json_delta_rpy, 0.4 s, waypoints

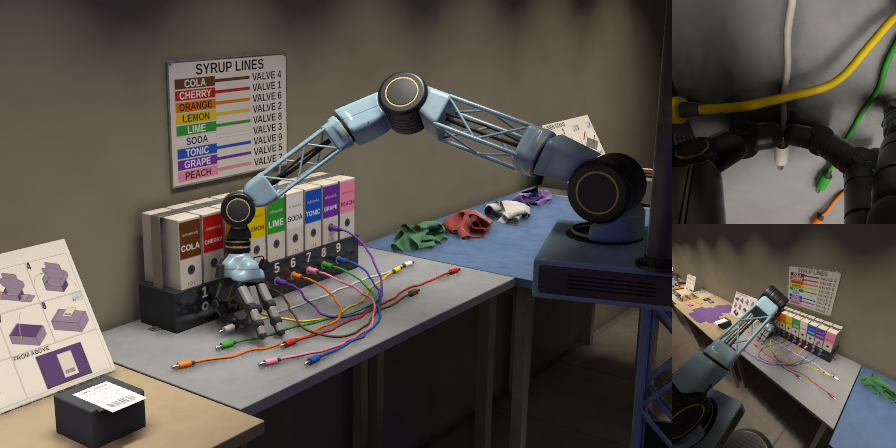R 867 148 11, -5 15 -99, -94 34 10, 0, tips 0 -14 159, 30 108 170, 0 9 161, -30 109 169. Base. Camera -77 2043 781, 34 -91 -24, -94 -35 0

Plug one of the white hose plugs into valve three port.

{"arm": {"position": {"x": -36.4, "y": 15.0, "z": 43.9}, "rotation": {"roll": 0.9, "pitch": 1.9, "yaw": -14.0}, "thumb": {"thumb_x": 0.0, "thumb_y": 4.0, "thumb_z": -2.2}, "index": {"index_x": 0.0, "index_y": 1.7, "index_z": -2.1}, "middle": {"middle_x": 0.0, "middle_y": -6.8, "middle_z": -3.1}, "ring": {"ring_x": 0.0, "ring_y": 1.9, "ring_z": -2.0}}, "base": {"forward": 0.1, "left": 0.0, "turn_left": 0.0}}
